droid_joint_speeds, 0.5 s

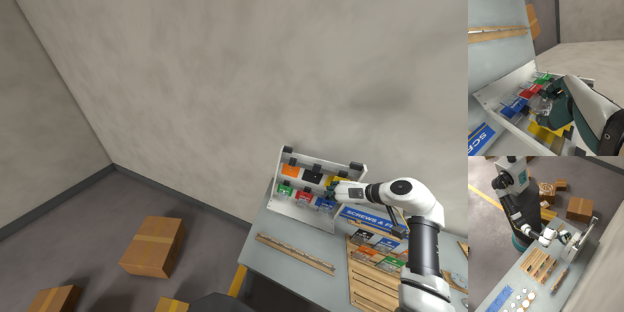R joints 39 16 72 -128 86 62, 615 -165 241, 66 0 -75, -20 96 -18, 41, tips 14 17 124, 21 69 125, 4 76 126, -13 72 122, -28 70 110. Torso joints 439. Base. Camera 72 34 751, 72 35 -60, 43 -90 0

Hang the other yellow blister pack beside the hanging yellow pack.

[0.01, -0.01, -0.01, -0.01, 0.00, 0.00, 0.74, 0.001, 0.003, -0.002, 0.000, 0.000, 0.000, 0.000, 0.000, 0.000, 0.000, 0.000, 0.000, 0.000, 0.000, 0.000, 0.000, 0.000, 0.000, 0.000]
